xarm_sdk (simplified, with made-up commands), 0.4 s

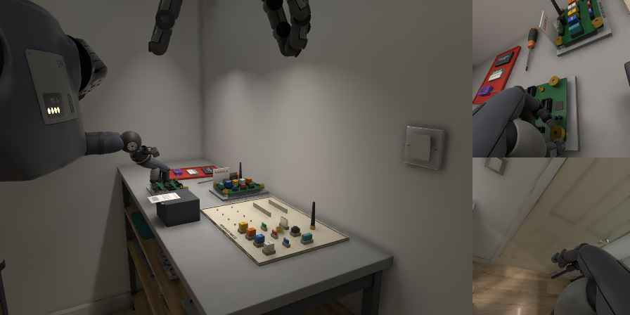R 399 -269 454, 0 0 -100, 100 0 0, 96, tips 15 -12 123, 21 106 124, 4 106 125, -13 107 122, -28 104 102. L 185 567 43, 0 0 -100, -65 -76 0, 7, tips 16 -31 124, 16 -63 125, 7 -44 64, -9 -41 57, -22 -41 52. Base. Camera 389 -574 414, 6 97 -21, 100 -6 0
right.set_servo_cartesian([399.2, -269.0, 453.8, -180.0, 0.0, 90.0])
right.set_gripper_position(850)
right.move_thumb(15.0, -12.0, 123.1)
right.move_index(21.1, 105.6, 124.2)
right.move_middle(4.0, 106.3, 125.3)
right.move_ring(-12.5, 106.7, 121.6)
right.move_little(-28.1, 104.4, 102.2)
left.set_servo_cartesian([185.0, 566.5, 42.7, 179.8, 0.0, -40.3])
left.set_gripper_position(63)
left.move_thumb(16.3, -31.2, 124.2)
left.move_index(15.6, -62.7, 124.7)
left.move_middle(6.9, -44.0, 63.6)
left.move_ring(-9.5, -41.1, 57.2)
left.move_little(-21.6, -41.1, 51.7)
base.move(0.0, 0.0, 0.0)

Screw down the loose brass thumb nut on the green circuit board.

right.set_servo_cartesian([399.8, -269.8, 453.6, -180.0, 0.0, 90.0])
left.set_servo_cartesian([185.3, 566.3, 44.1, 180.2, -0.1, -41.6])
left.set_gripper_position(110)
left.move_thumb(16.1, -27.5, 124.3)
left.move_index(15.6, -64.3, 124.7)
left.move_middle(6.9, -44.1, 64.6)
left.move_ring(-9.5, -40.8, 57.8)
left.move_little(-21.0, -40.4, 52.3)
base.move(0.0, 0.1, 0.0)
